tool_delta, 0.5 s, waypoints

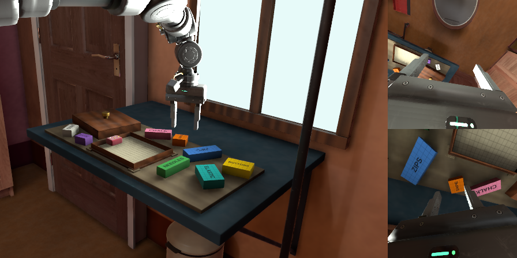R -9 330 948, 0 100 0, -98 0 20, 56. L -516 69 814, 0 100 0, -91 0 42, 110. Camera 407, 2 34 94, 100 -5 0

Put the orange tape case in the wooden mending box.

R497513510500500498500 L500500500500500500500
